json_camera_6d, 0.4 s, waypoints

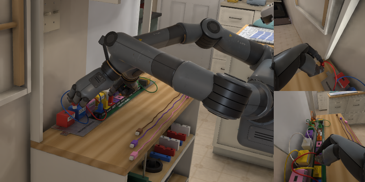R -87 7 1525, -65 58 48, 57 -4 82, 0, tips 17 36 124, 24 51 124, 6 44 70, -13 41 62. L -182 25 1227, -45 52 73, 62 -42 67, 3, tips 16 -32 123, 24 -58 125, 6 -45 63, -14 -43 57. Base. Camera 607, 8 -94 -34
{"right": {"position": [-0.087, 0.007, 1.525], "rotation": [-0.497, -0.812, 0.307, 0.570, -0.039, 0.821], "gripper": 0.000, "thumb": [0.017, 0.036, 0.124], "index": [0.024, 0.051, 0.124], "middle": [0.006, 0.044, 0.070], "ring": [-0.013, 0.041, 0.062]}, "left": {"position": [-0.182, 0.025, 1.227], "rotation": [-0.649, -0.749, 0.133, 0.617, -0.416, 0.668], "gripper": 0.003, "thumb": [0.016, -0.032, 0.123], "index": [0.024, -0.058, 0.125], "middle": [0.006, -0.045, 0.063], "ring": [-0.014, -0.043, 0.057]}, "base": [0.000, 0.000, 0.000]}

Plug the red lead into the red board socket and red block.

{"right": {"position": [-0.091, 0.020, 1.529], "rotation": [-0.499, -0.810, 0.309, 0.572, -0.041, 0.819], "gripper": 0.000, "thumb": [0.017, 0.038, 0.123], "index": [0.024, 0.051, 0.124], "middle": [0.006, 0.044, 0.072], "ring": [-0.013, 0.040, 0.064]}, "left": {"position": [-0.183, 0.025, 1.228], "rotation": [-0.650, -0.748, 0.133, 0.616, -0.417, 0.668], "gripper": 0.000, "thumb": [0.019, -0.042, 0.121], "index": [0.023, -0.048, 0.122], "middle": [0.006, -0.045, 0.064], "ring": [-0.013, -0.043, 0.056]}, "base": [0.000, 0.000, 0.000]}
